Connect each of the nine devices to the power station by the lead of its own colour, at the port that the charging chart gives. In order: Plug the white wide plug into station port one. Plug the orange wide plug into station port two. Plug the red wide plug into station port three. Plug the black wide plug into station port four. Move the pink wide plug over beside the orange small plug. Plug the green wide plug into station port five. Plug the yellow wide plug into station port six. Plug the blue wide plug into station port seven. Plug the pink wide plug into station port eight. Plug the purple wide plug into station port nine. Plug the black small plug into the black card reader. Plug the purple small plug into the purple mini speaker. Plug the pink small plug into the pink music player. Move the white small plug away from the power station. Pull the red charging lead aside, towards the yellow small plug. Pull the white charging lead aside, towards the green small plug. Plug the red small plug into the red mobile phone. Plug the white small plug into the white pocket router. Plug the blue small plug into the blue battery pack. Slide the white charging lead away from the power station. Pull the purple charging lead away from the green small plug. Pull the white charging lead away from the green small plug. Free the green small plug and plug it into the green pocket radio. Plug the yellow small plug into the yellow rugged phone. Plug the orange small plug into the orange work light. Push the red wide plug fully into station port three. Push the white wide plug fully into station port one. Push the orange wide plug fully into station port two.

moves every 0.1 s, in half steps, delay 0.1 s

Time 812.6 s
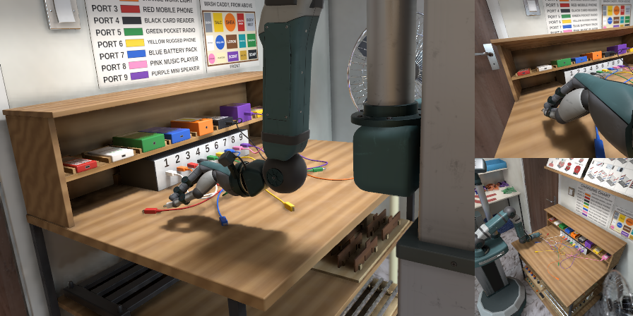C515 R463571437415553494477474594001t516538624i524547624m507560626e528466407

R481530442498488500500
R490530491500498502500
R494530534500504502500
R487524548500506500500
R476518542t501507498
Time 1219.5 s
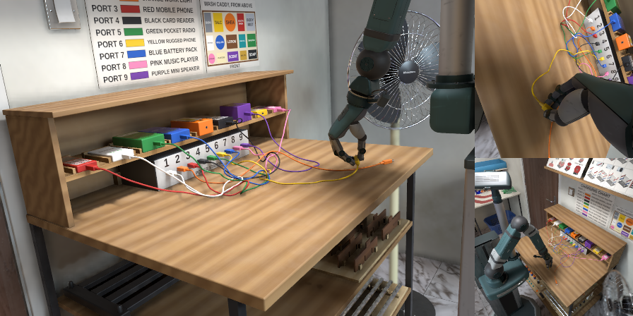C515 R566572500538591516408537512005t515534624i525555625m507554625e602434468

R484510496496440472500
R485508494494438474500
R486508497491438475500
R486508499489440475500
R486506499487438476500
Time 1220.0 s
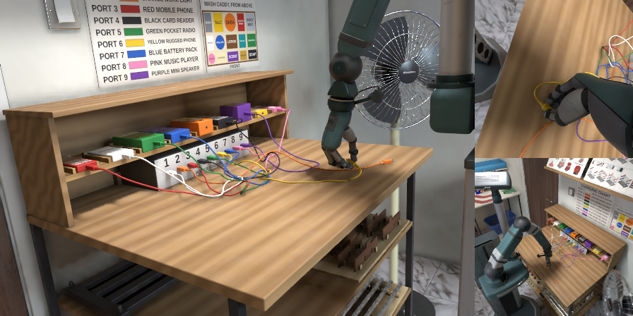C515 R563574500545582534424556467005t515534624i525555625m507554625e596439469

R486504499487438478500
R488504499484440480500
R487504501482440481500
R485504501479440483500
R485502501477440484500
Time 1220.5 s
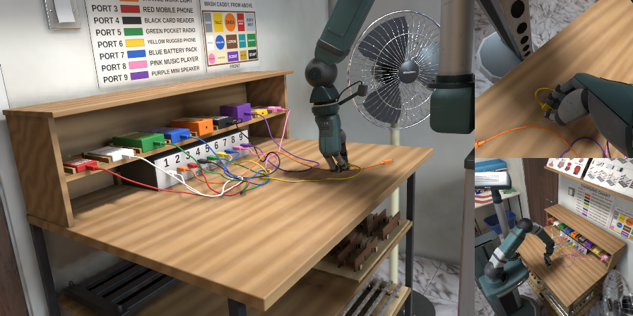C515 R559576500537580547471558424005t515534624i525555625m507554625e589448470

R484502500475440486500
R481502502472442487500
R479502501470442487500t503514496i498494498m499493497
R479502501468444488500
R479502503467446490500
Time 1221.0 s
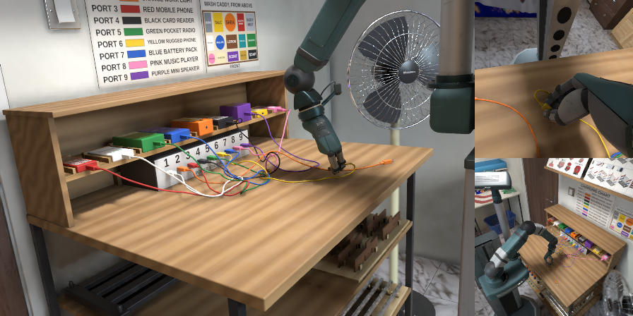C515 R553576501522588543523538410005t516534624i525555625m507554625e583457472

R475504502467448492500
R469506501466452494500
R466510498470460495500
R468512497476468496500
R478512497484480498500
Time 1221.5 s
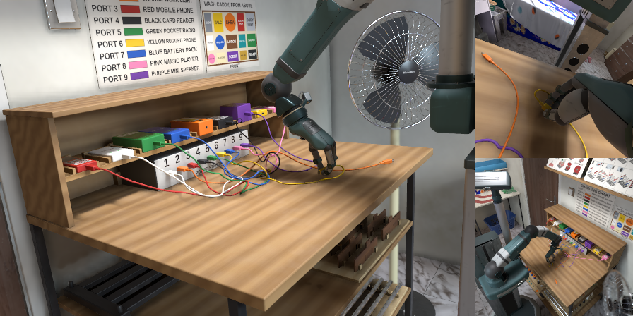C515 R546578501514596524561511422005t516535624i525556626m507554625e577471474

R488510497492490498500
hold
hold
R500500500
hold
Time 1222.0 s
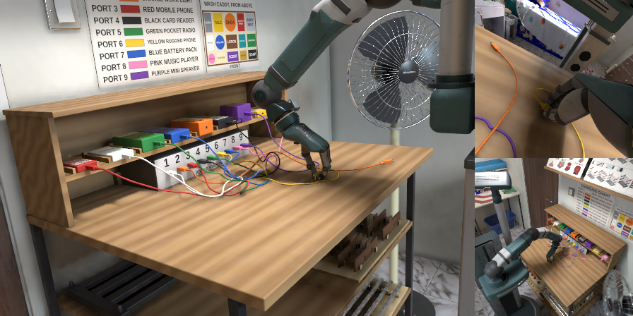C515 R543580500513597519567506426005t516535624i525556626m507554625e576474474

hold
hold
hold
R502500500
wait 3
Rt501507498i499496499m499496499
Rt500501500i500499500m500499500
Rt500498500i500502500m500502500
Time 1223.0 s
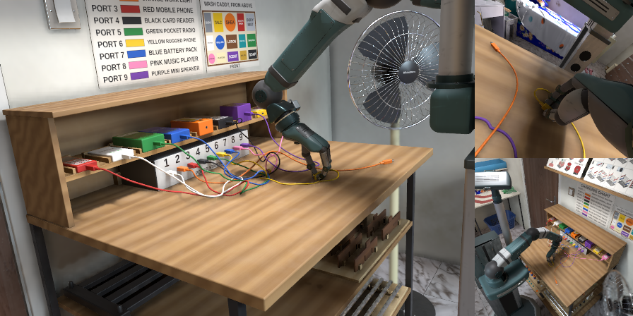C515 R544580500513597519567506426006t516534624i525556626m506554625e576474474

Rt500496500i500504500m500505500
Rt500496500i500505500m500506500
Rt500497500i500504500
Rt500499500
Rt500502499m500502500
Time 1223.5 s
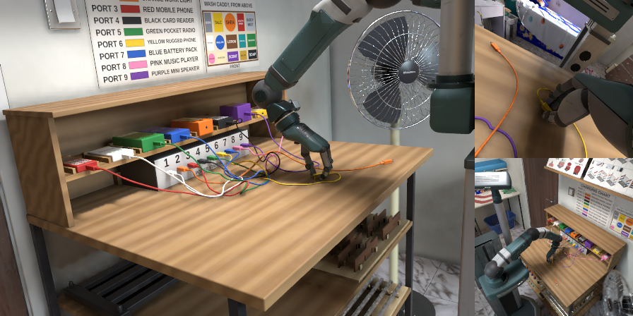C515 R544580500513597519567506426016t516529624i525561626m506559625e576474474

R500498500t500497500i500507500m500511500
R500496500i499506500m500512500
R500488500m500508500
R500478498m500501500
R502470499510510502500m500498500
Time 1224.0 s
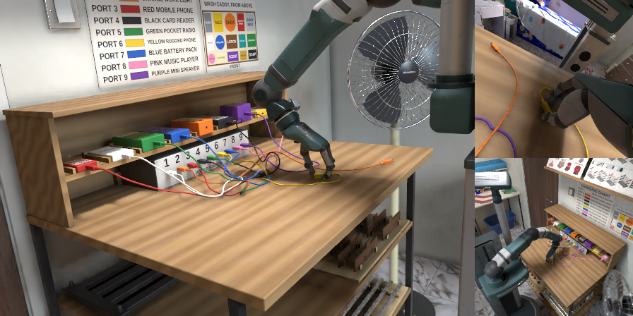C515 R543579500513597519567506426027t515527624i524567626m507570625e576472473

R503466497523526505500
R503470497537542511500
R501478496546558515500
R500484498547570519500
R502486499544576523500
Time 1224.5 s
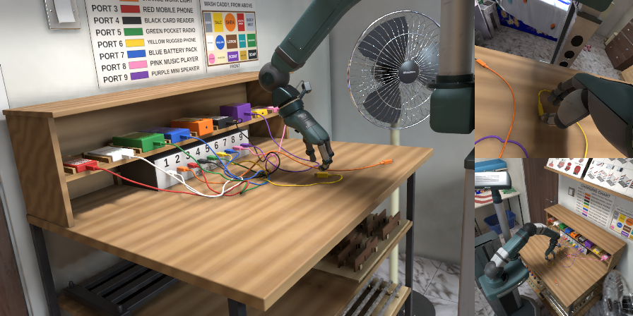C515 R544571500516590541536534413026t515526624i524567626m506568625e581457469

R502488500539578526500
R501488502532578528500
R501490504528580529500
R503490505523582532500
R501490502518582535500
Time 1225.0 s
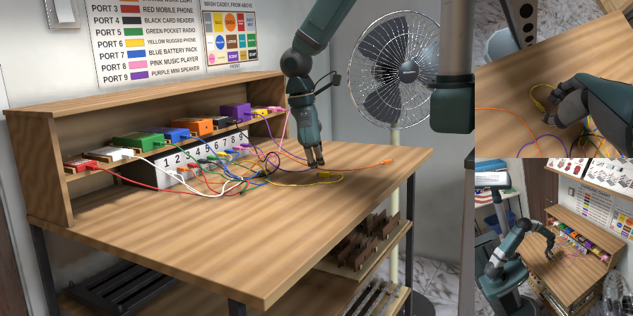C515 R544568501531580552464560429026t515526624i524567626m506568625e589444466

R501488502514580538500
R501490502509580541500
R503490503506580545500
R503490503502578546500
R505492503497576549500
